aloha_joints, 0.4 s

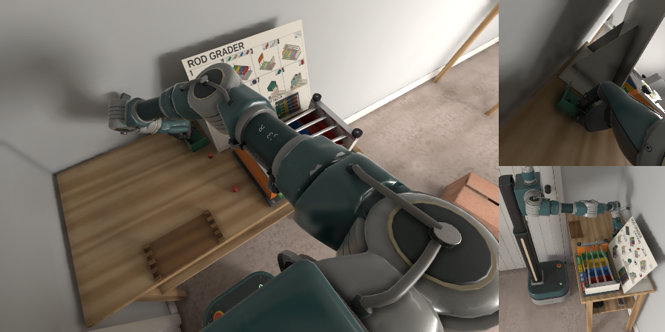R joints 80 2 -116 45 -110 94 -43, 642 -103 30, 1 -10 -99, 3 -99 10, 0, tips 15 39 124, 23 53 125, 7 53 125, -10 41 57, -21 41 52. Torso joints 704. Base. Head -32 59. Camera 113 -38 630, 44 -28 -86, -53 -85 0
[1.388, 0.037, -2.032, 0.788, -1.912, 1.645, -0.745, 0.00, 0.015, 0.039, 0.124, 0.023, 0.053, 0.125, 0.007, 0.053, 0.125, -0.010, 0.041, 0.057, -0.021, 0.041, 0.052, 0.704, 0.000, 0.000, 0.000, -0.559, 1.022]

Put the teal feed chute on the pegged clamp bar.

[1.483, 0.092, -2.007, 0.922, -1.883, 1.720, -0.723, 0.00, 0.017, 0.055, 0.118, 0.021, 0.044, 0.121, 0.006, 0.045, 0.121, -0.010, 0.041, 0.057, -0.021, 0.042, 0.051, 0.704, 0.000, 0.000, 0.000, -0.559, 1.022]
